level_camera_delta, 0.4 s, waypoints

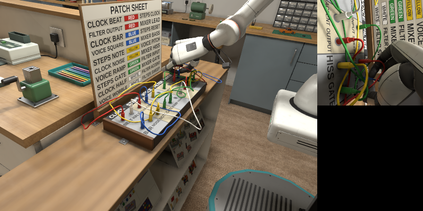R 109 360 904, -12 79 60, -98 -1 -18, 0, tips 23 53 153, 26 78 155, 9 63 94, -14 59 84, -30 57 76. Base. Camera 421, 3 51 86, 100 -6 0

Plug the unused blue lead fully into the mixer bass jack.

R501502500500500500509t501492502i498511502m500498512r500498509l500499506 B500500500
